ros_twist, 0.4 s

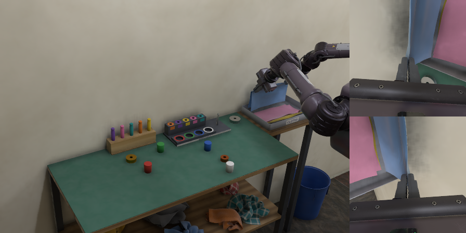R 731 -225 144, 62 3 -78, 78 4 62, 3. L 721 -14 143, 61 3 -79, -79 -4 -61, 2. Base. Camera -758 1285 1038, 76 -43 -49, -47 -88 4

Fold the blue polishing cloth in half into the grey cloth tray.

right_twist: {linear: {x: -0.001, y: 0.005, z: -0.001}, angular: {x: 0.00, y: 0.00, z: 0.00}}
right_gripper: {position: 0.000}
left_twist: {linear: {x: -0.001, y: 0.005, z: -0.002}, angular: {x: 0.00, y: 0.00, z: 0.00}}
left_gripper: {position: 0.000}
cmd_vel: {linear: {x: 0.000, y: 0.000}, angular: {z: 0.000}}
